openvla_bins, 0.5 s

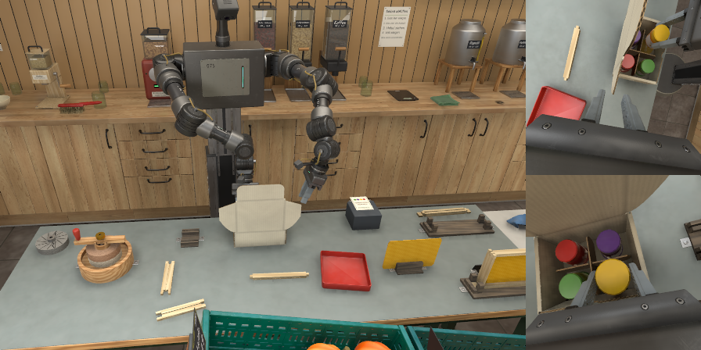R -69 153 1614, 3 100 -2, -100 3 -9, 55. L 152 83 1464, -35 82 45, -10 -51 85, 30. Base. Camera 1910, 1 -86 -51

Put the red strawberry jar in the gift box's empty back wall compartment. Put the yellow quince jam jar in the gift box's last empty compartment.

128 151 143 128 127 128 104 128 128 128 128 128 128 71 128 128 128
